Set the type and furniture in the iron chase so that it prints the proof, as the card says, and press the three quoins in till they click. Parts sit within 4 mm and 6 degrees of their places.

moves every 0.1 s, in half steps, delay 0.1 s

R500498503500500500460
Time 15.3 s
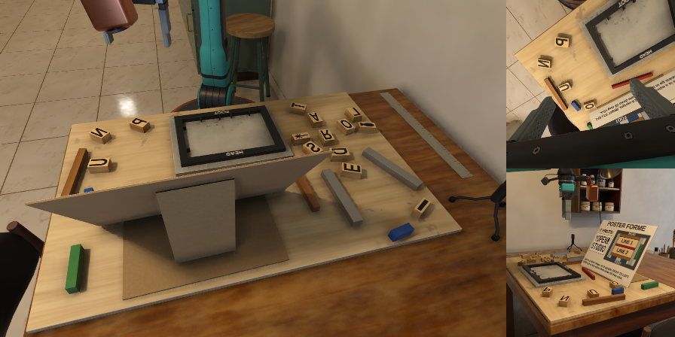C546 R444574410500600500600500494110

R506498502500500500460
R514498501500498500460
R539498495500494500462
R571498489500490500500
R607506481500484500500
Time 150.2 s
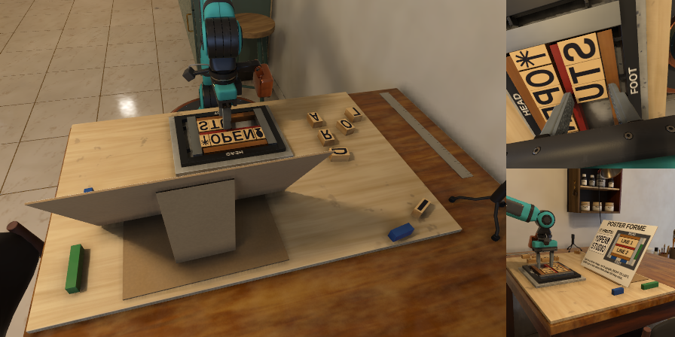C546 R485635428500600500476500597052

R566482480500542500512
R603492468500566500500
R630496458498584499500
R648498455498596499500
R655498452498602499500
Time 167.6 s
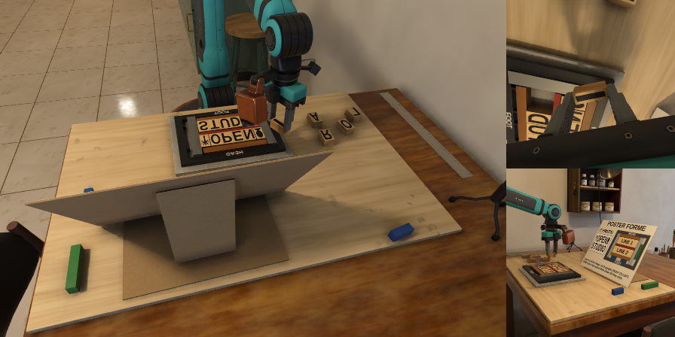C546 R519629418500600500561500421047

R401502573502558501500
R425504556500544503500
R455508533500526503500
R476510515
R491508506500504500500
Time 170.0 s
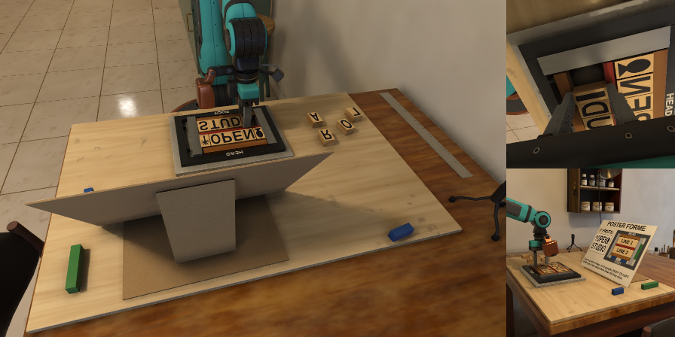C546 R498638432499600500525500403047

hold
hold
hold
R499498502500500500510
R499498502500500500505
hold
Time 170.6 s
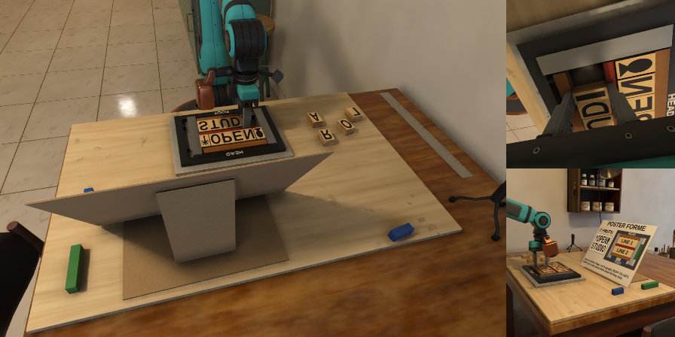C546 R498638432499600500525500403057

hold
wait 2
R500490500
R502480501
R504470501
R510466503
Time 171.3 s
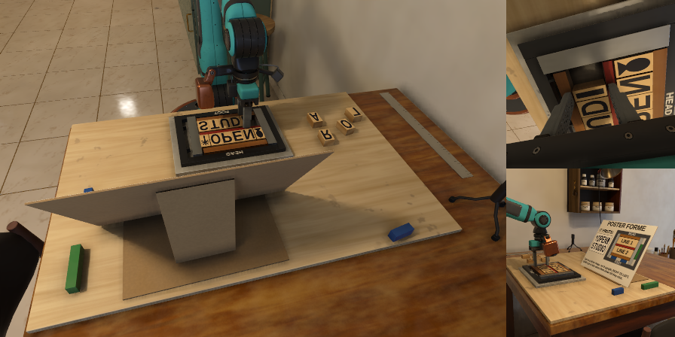C546 R498637432499600500525500403052

R533472503500498500500
R563482503500494500512
R598492504500492500500
R626496506500490500500
R644498506501488498500
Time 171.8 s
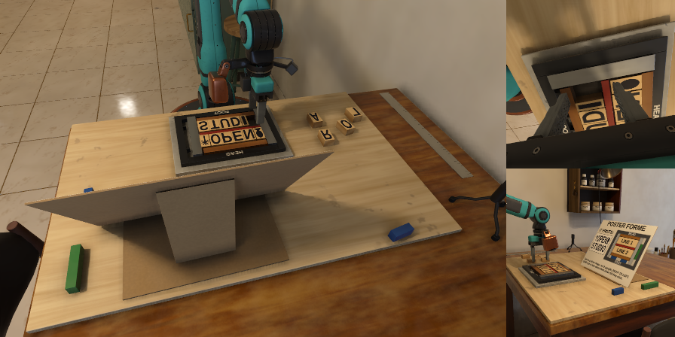C546 R509633432499600500528500404064

R652498505501488498500
R655498505501488498500
R655498505500488497500
R655498508500486497500
R654498507500486497500
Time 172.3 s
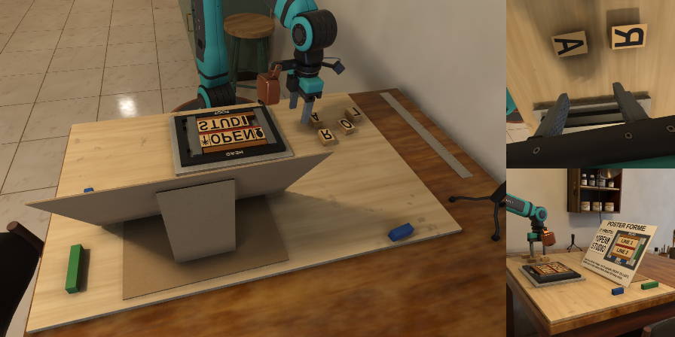C546 R540633433499600500536500407064

R651498507501488498500
R644500506501488498500
R619502505501490498500
R589504505500492497500
R555504504
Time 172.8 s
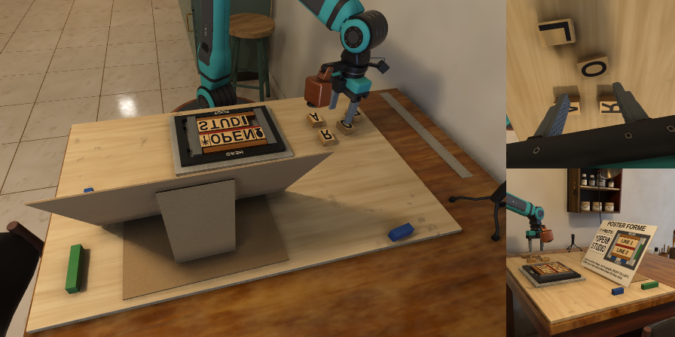C546 R568633435498600500544501410064

R526506502
hold
hold
hold
hold
hold
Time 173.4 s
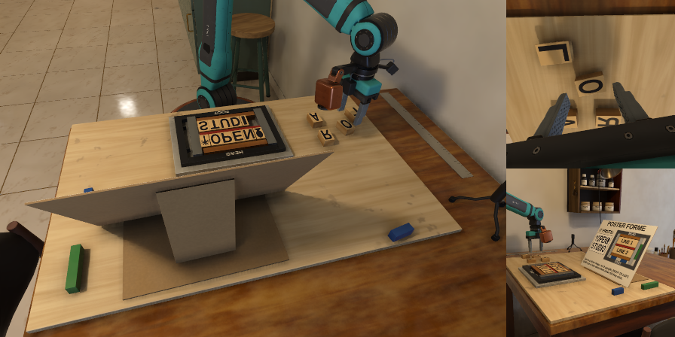C546 R573634435500600500545500411064

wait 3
R496508502
R496520502
R497530500
R499532502
R499528502
R498524503
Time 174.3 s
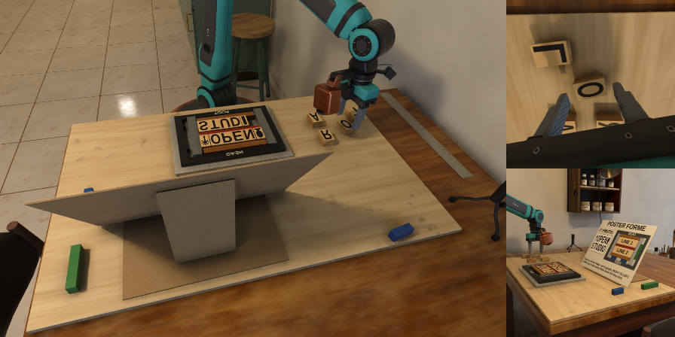C546 R573639435500600500545500411064

R499516502
R499510502
hold
hold
R499498502500500500468
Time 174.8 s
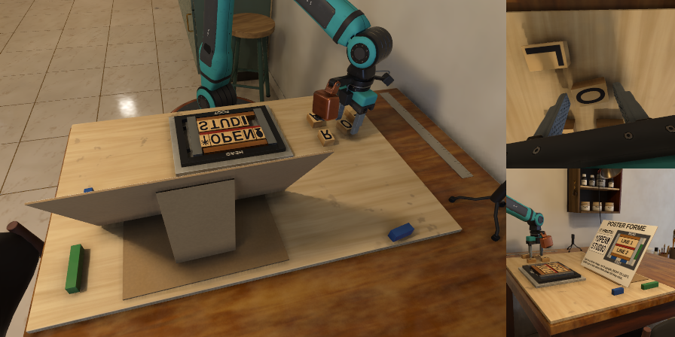C546 R573642435500600500545500411064

hold
hold
hold
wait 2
R498486503
R498476503
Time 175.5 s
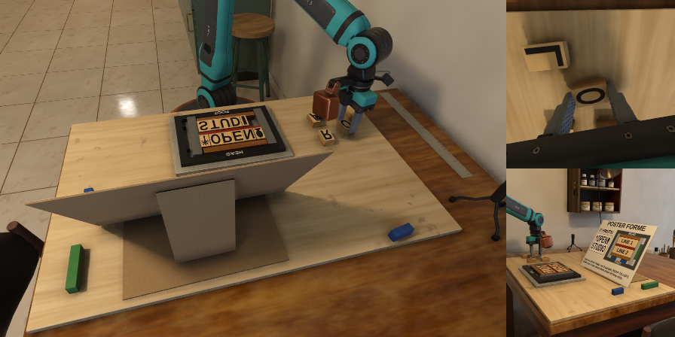C546 R573643435500600500545500411047

R496458502
R493444502
R477436500500502500500
R453438502500504500500
R419452501500508500500
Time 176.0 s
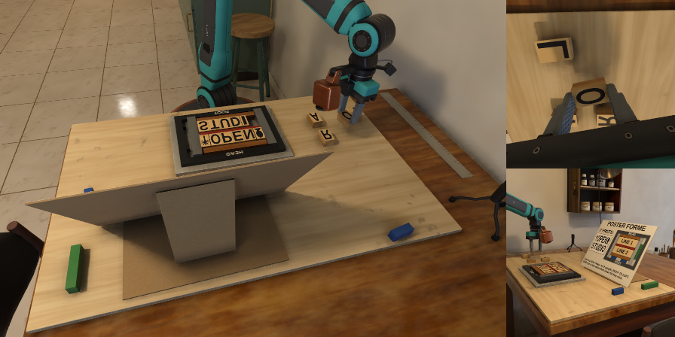C546 R571634435500600500545500410047

R390468502500510500500
R369482500500512500500
R358492502500512500500
R353496501500512500500
R350498501499512502500
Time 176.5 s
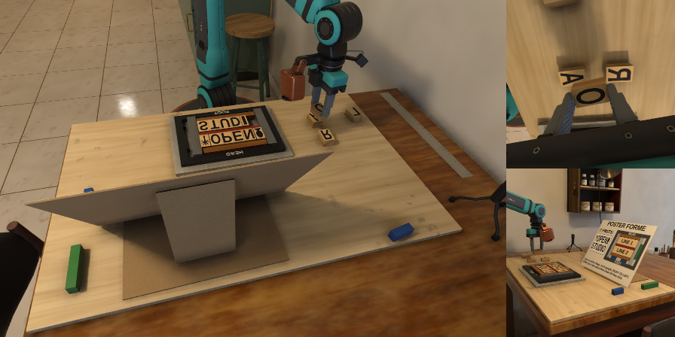C546 R548629434501600500538500407047

R350498501499514502500
R350498501499514502500
R353498501499514502500
R362498500500512503500
R384502500500510503500
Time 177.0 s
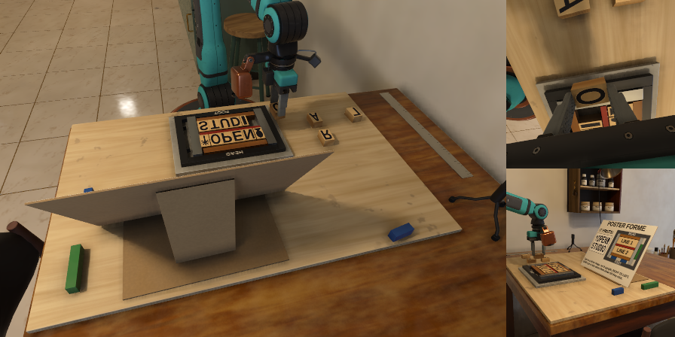C546 R519629433501600500529500404047

R413506502
R446510502
R472512501499502502500
hold
hold
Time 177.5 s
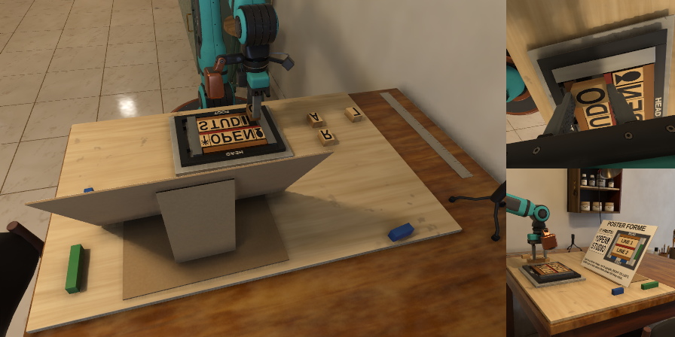C546 R504630433500600500526500403047

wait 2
R500506503499500502500
R499516504
R499526504
R498528503
R499528502
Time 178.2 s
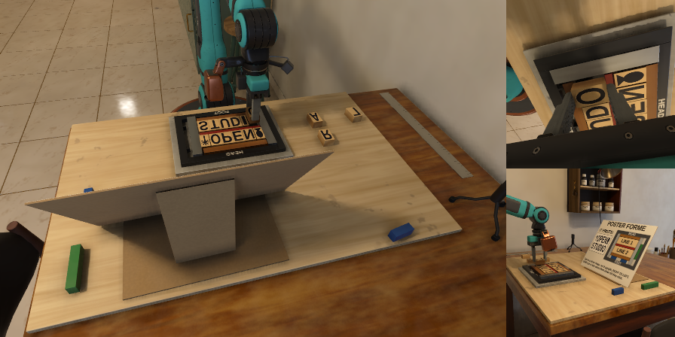C546 R504633433499600500525500403047

R499524502
R500516500
R499510502
hold
hold
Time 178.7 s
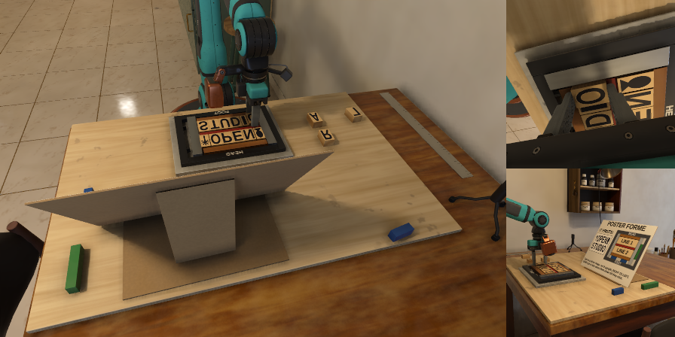C546 R504638433499600500525500403047

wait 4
R502498501
hold
hold
hold
R500498503500500500510
R500498503500500500505
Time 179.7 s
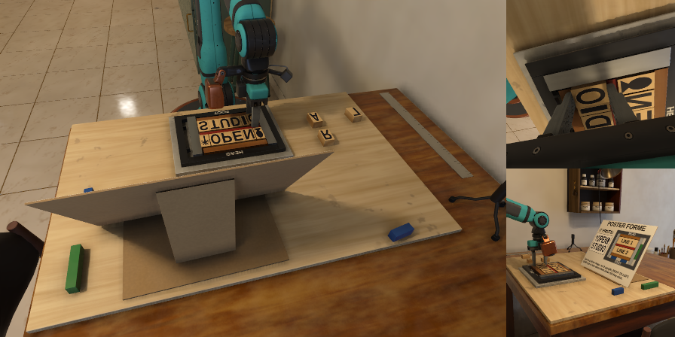C546 R504638433499600500525500403047

hold
R499498502
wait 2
R499490502
R500482503
R503470500
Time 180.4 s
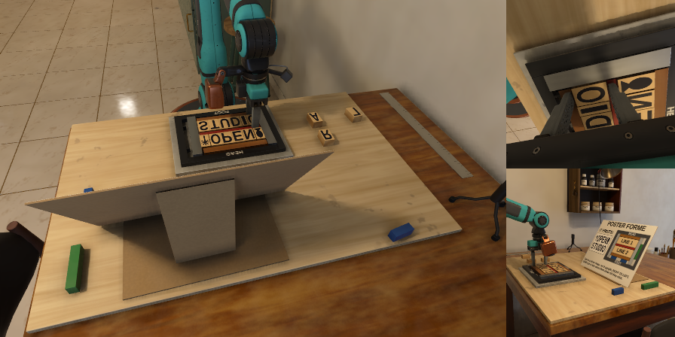C546 R504638433499600500525500403052

R509466494500496500500
R530472477500484500500
R554484458500470500514
R583492435500456500500
R603496415500444500500
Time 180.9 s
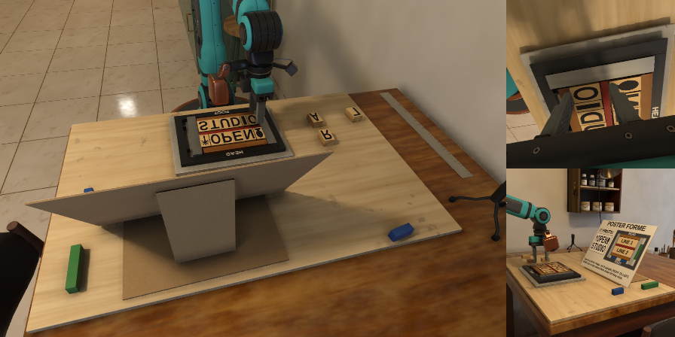C546 R508633430499600500532500405060

R615498402500438500500
R621498394500434500500
R621498391500432497500
R621498388500432497500
R616498385500432497500
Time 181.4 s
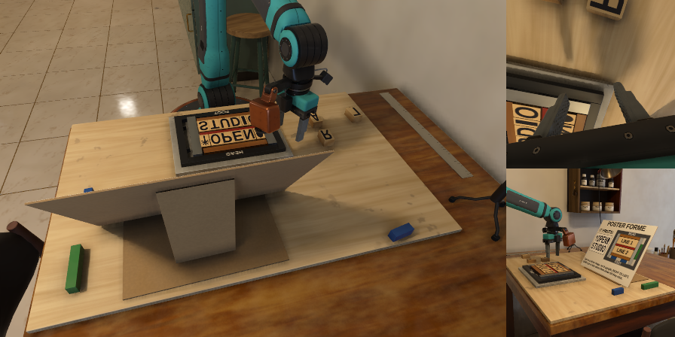C546 R531633411499600500568501427066

R613498382500432497500
R609498380500432497500
R606498377498432499500
R603498375498432499500
R598498371498432499500
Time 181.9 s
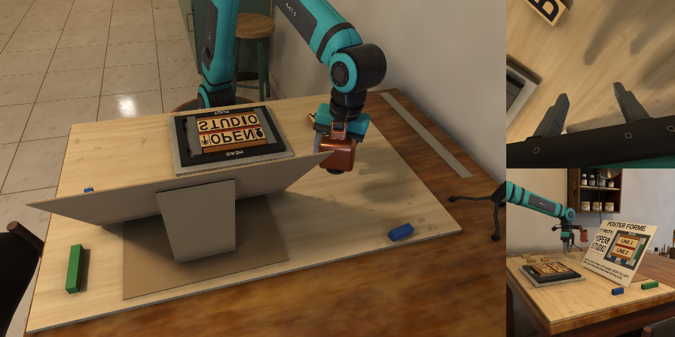C546 R555633387499600500594501467066

R596498367500432497500
R592498366501432498500
R586498367501434498500
R578498371498438499500
R563500392498448499500
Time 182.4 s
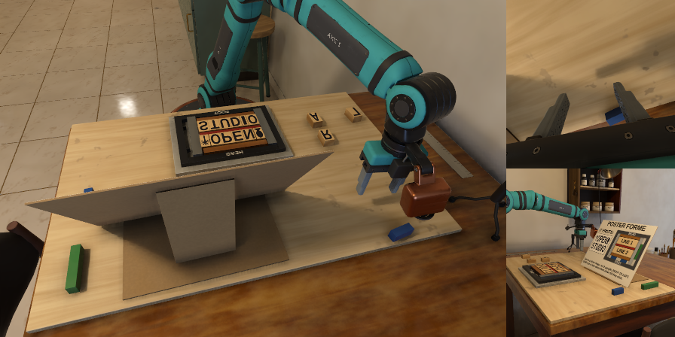C546 R575633361499600501599500515066

R543502417498460499500
R525504451498476499500
R511504476
R503504492
hold
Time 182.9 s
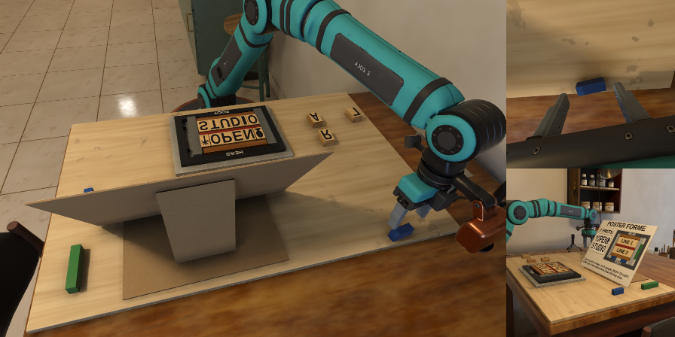C546 R584634345500600500592500540066

hold
hold
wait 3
R497494500
R496494502
hold
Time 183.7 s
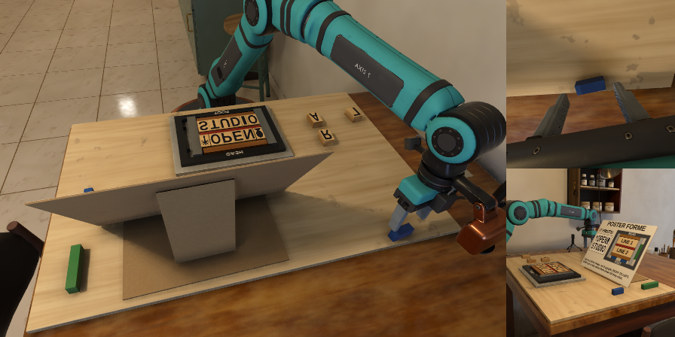C546 R584635344500600500591500540066

hold
hold
R499508502
R499520502
R499530502
R499530502
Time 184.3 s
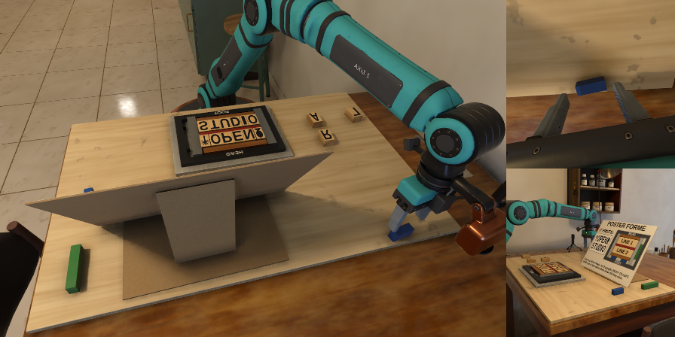C546 R584636344500600500591500540066

R498528503
R499524502
R499516502
R499510502
hold
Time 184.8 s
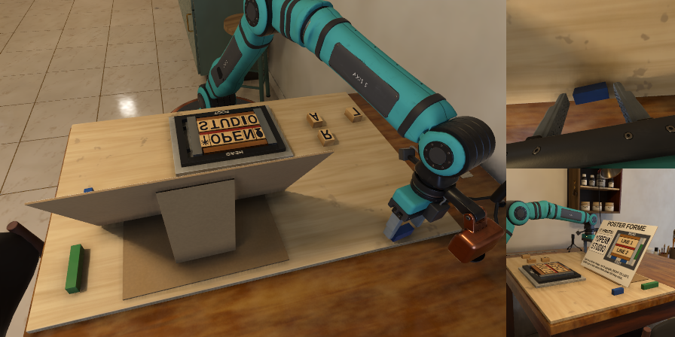C546 R584642344500600500591500540066

hold
hold
R499496502500500500468
hold
hold
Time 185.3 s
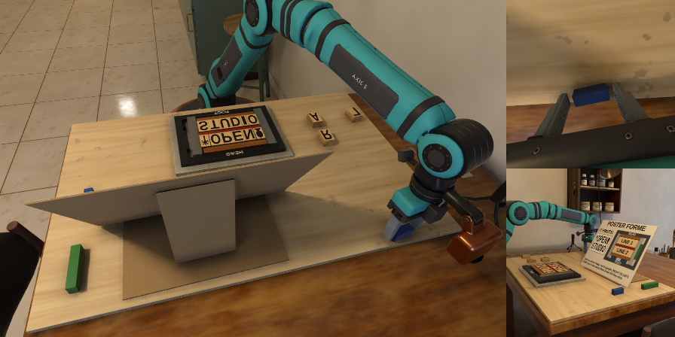C546 R584643344500600500591500540053

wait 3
R498486503
R498474503
R498456503
R495444506
R483436519
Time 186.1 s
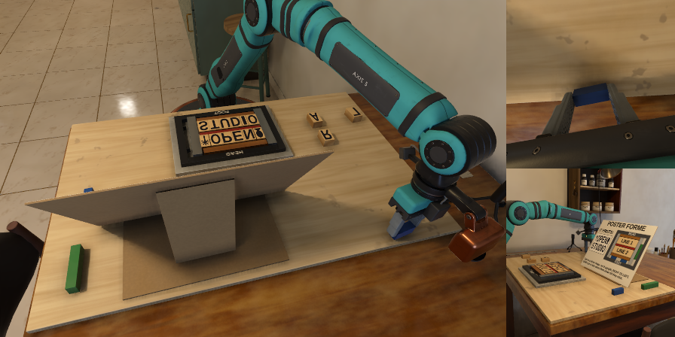C546 R584640345500600500591500540049

R466438537500502500500
R442450566
R424466590500504500500
R410480608500504500500
R403488617500506500500
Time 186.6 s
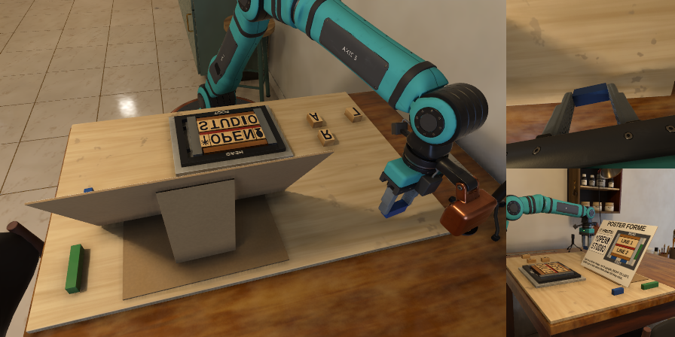C546 R575630355500600500592500539049

R399494619500506500500
R398496621500506500500
R398496621
R399496619502504501500
R399496619502506501500
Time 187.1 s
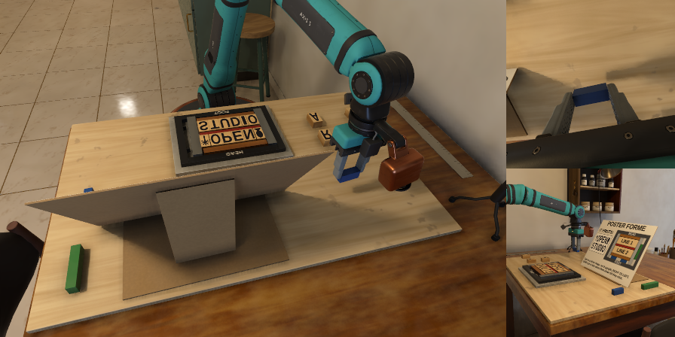C546 R556629376500600499593500536049

R399496619
R398496621500506500500
R398496621500506500500
R398496621
R397496618500506500500
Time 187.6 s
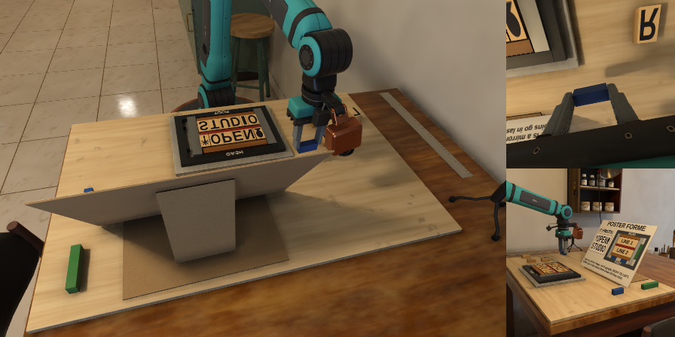C546 R536629400500600500595500532049

R399496619
R399496619500506500500
R399496619502506501500
R399498619502506501500
R401498616
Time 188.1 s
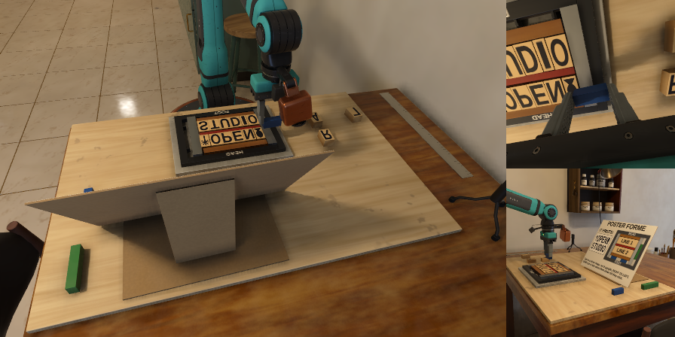C546 R515629423501600500596499529049

R407498612500504500500
R422502592500504500500
R441508571
R466514542500502503500
R481516521
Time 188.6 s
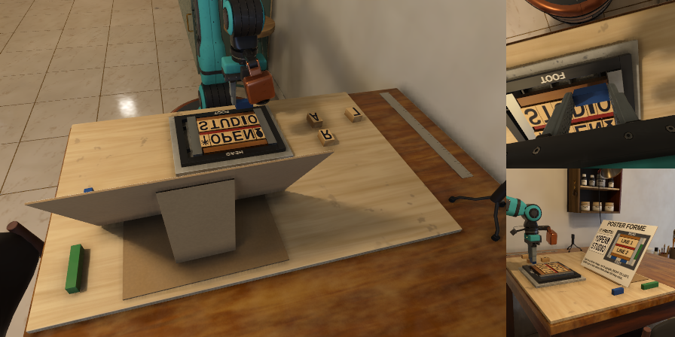C546 R497630444501600500597499526049

hold
hold
hold
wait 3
R502500501
hold
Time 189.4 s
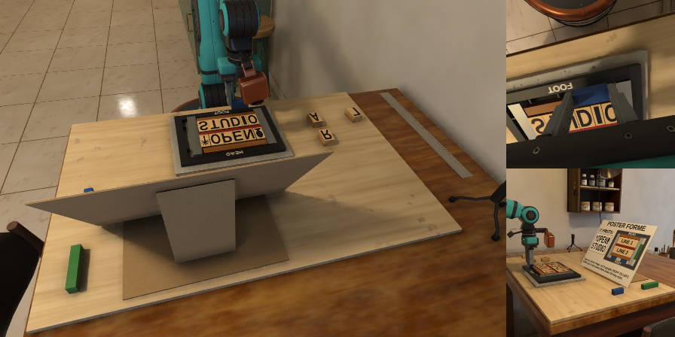C546 R494632446500600500597500525049

hold
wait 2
R500506503
R500514503
R500520503
R501516498
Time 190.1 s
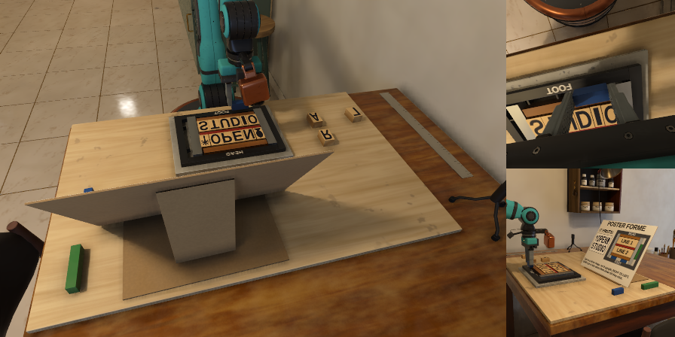C546 R495633446500600500597500525049

R502510491
R503504482
R503500482
R504500488
R502502497
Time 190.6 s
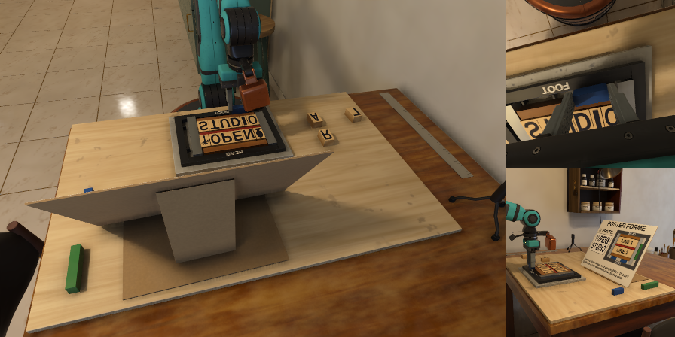C546 R495636444500600500597500525049

R500506503
R499514504
R499520504
R499524504
R500524503
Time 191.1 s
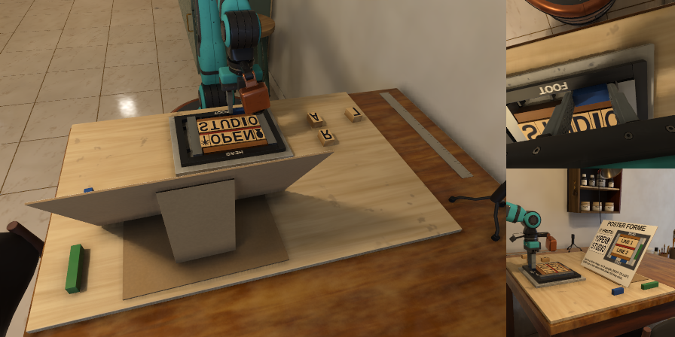C546 R495638444500600500597500525049

R499520502
R499520502
R499522502
R499520502
R500510503
R500498503
R500496503
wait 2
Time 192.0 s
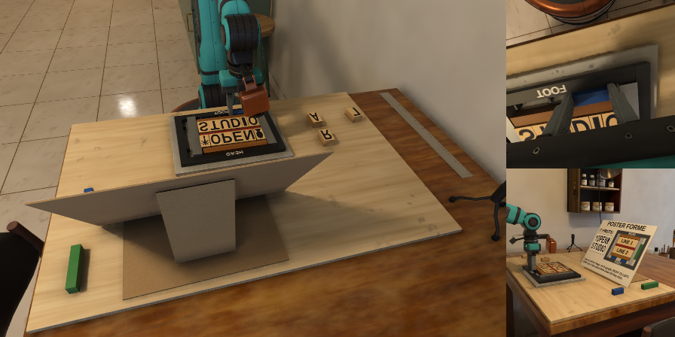C546 R495640444500600500597500525049

hold
hold
hold
R499498502500500500510
R499498502500500500509
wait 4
R500490503
R500480503
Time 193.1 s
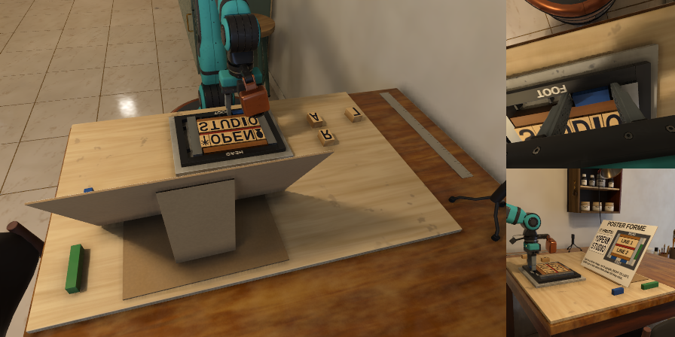C546 R495640444500600500597500525058

R498466499500502500500
R492460494500504500500
R473466477500514500500
R451476455500524500508
R425488430500538500500
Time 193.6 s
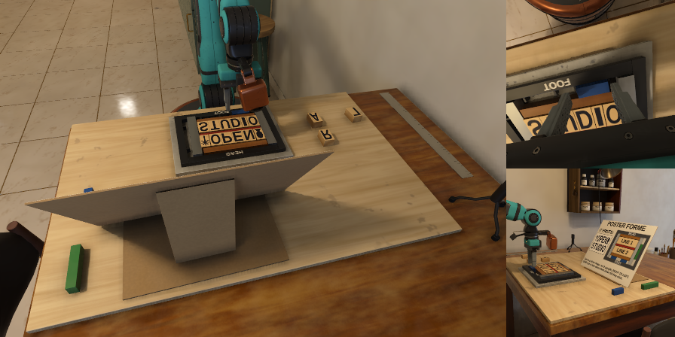C546 R494634442500600499597500523058

R406494413500550500500
R392496400500556500500
R386498395500560500500
R383498393499560502500
R383498393499560502500
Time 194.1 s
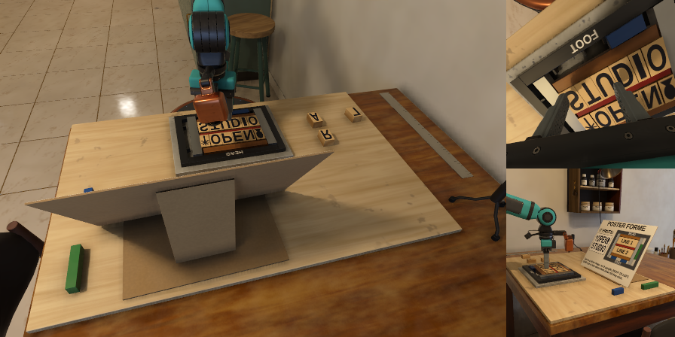C546 R476633425501600500599499490066

R383498393500560503500
R383498393500560503500
R383500393500560503500
R383500393499560502500
R383498393499560502500
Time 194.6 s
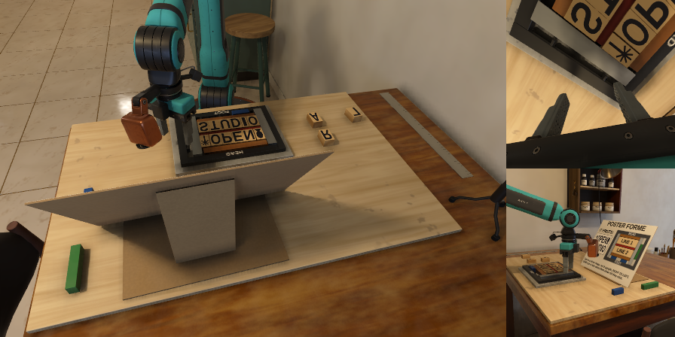C546 R453633402501600500586500450066

R383498393499560502500
R384498391499560502500
R384498391499560502500
R387498394499560502500
R392500400500556503500
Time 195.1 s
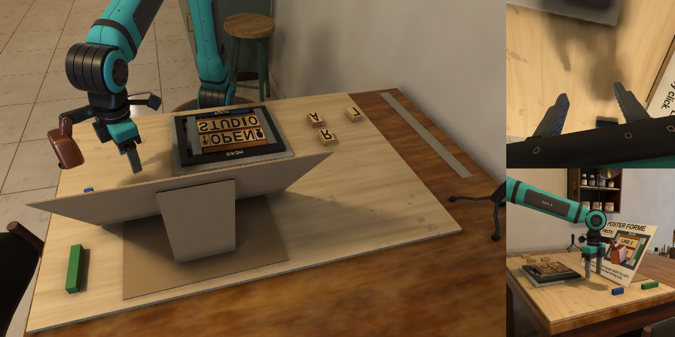C546 R430633380501600500558500419066

R409502418500546503500
R432504438500536503500
R461506462499522502500
R482508481
hold
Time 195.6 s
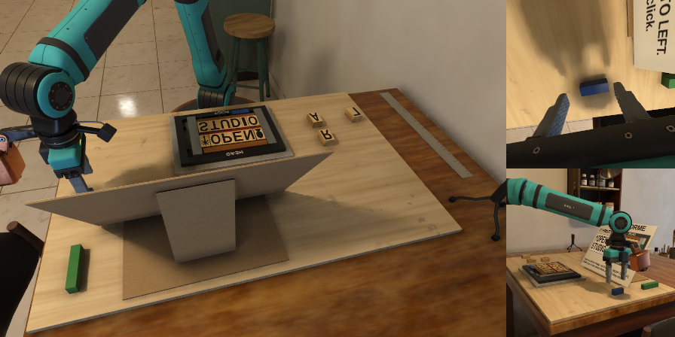C546 R413634363500600500530500405066

hold
hold
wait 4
R503496502
hold
hold
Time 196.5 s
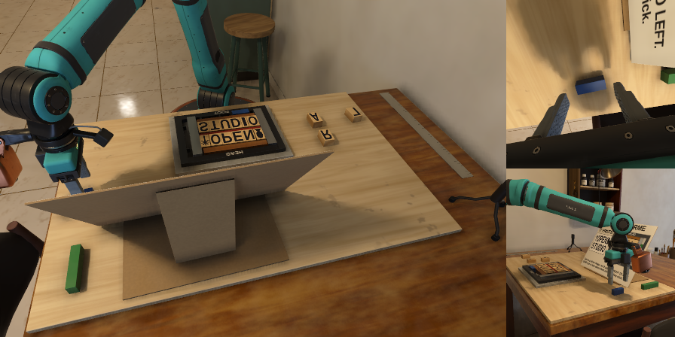C546 R412635362500600500529500404066

R502510501
R502522501
R502530501500502500500
R503532502
R503528502
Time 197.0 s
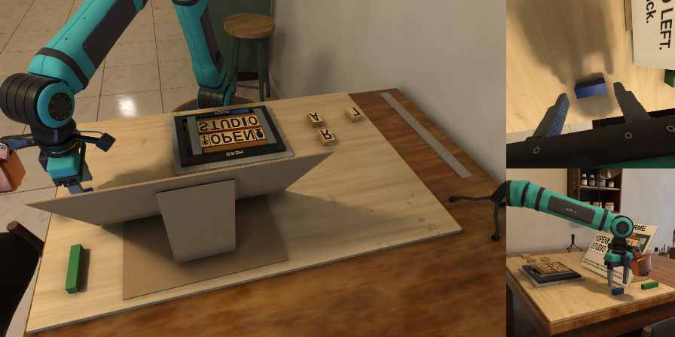C546 R413638362500600500528500404066

R502524501
R500516503
R500510503
hold
R502500501
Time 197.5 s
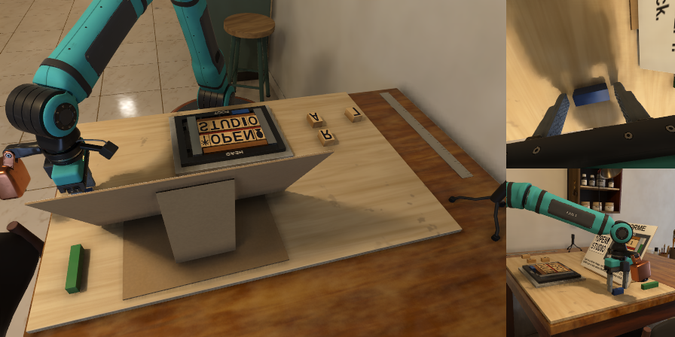C546 R413643363500600500528500404066

hold
R502498501500500500468
hold
hold
hold
hold
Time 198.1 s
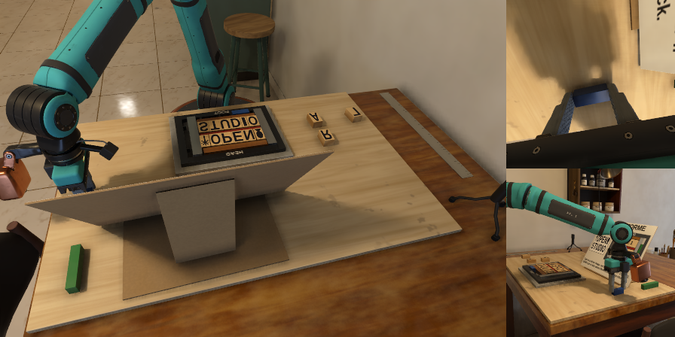C546 R413643363500600500528500404049

hold
R502486501
R502474501
R503456502
R505444506500496500500
R517438521500488500500
R531440539500478500500
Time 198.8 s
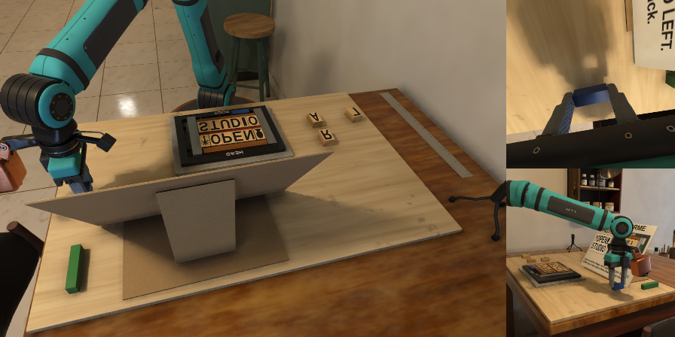C546 R413637363500600500529500404049

R555452567500462500500
R575466590500448500500
R591480608500438500500
R597490617500434500500
R597496620500432500500
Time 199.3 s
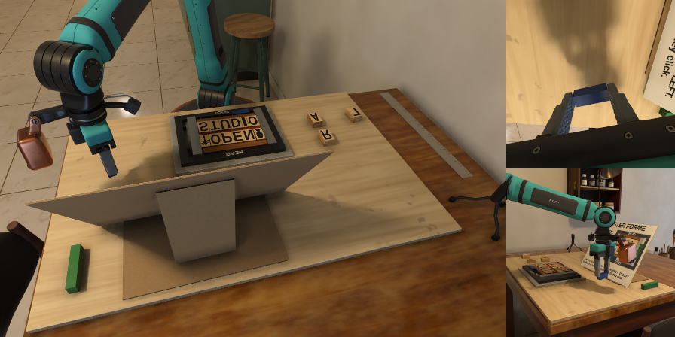C546 R425629378500600500557500418049

R599498621500432500500
R599496621501430498500
R599496621501430498500
R599496621501430498500
R599498621501432498500
